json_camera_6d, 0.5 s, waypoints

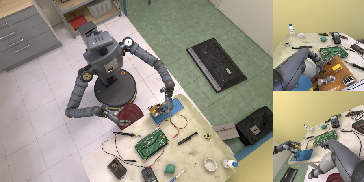R -80 181 1249, 83 -24 51, 42 86 -29, 96, tips 15 -12 123, 21 105 124, 4 106 125, -12 107 122, -28 104 103. L 195 161 1274, -51 67 54, -57 -74 37, 5, tips 16 -36 124, 23 -56 125, 6 -56 125, -10 -42 56, -22 -41 51. Base. Camera 2137, -4 -38 -93
{"right": {"position": [-0.080, 0.181, 1.249], "rotation": [0.371, -0.455, -0.809, 0.425, 0.858, -0.288], "gripper": 0.096, "thumb": [0.015, -0.012, 0.123], "index": [0.021, 0.105, 0.124], "middle": [0.004, 0.106, 0.125], "ring": [-0.012, 0.107, 0.122], "little": [-0.028, 0.104, 0.103]}, "left": {"position": [0.195, 0.161, 1.274], "rotation": [-0.648, 0.119, -0.752, -0.566, -0.736, 0.371], "gripper": 0.005, "thumb": [0.016, -0.036, 0.124], "index": [0.023, -0.056, 0.125], "middle": [0.006, -0.056, 0.125], "ring": [-0.010, -0.042, 0.056], "little": [-0.022, -0.041, 0.051]}, "base": [0.000, 0.000, 0.000]}

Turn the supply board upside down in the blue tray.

{"right": {"position": [0.021, 0.139, 1.241], "rotation": [0.258, -0.545, -0.798, 0.609, 0.733, -0.304], "gripper": 0.096, "thumb": [0.015, -0.012, 0.123], "index": [0.021, 0.105, 0.124], "middle": [0.004, 0.106, 0.125], "ring": [-0.012, 0.106, 0.122], "little": [-0.028, 0.104, 0.102]}, "left": {"position": [0.173, 0.146, 1.270], "rotation": [-0.398, -0.125, -0.909, -0.596, -0.718, 0.359], "gripper": 0.000, "thumb": [0.022, -0.083, 0.093], "index": [0.018, -0.029, 0.111], "middle": [0.004, -0.034, 0.111], "ring": [-0.011, -0.042, 0.056], "little": [-0.021, -0.041, 0.051]}, "base": [0.000, 0.000, 0.000]}
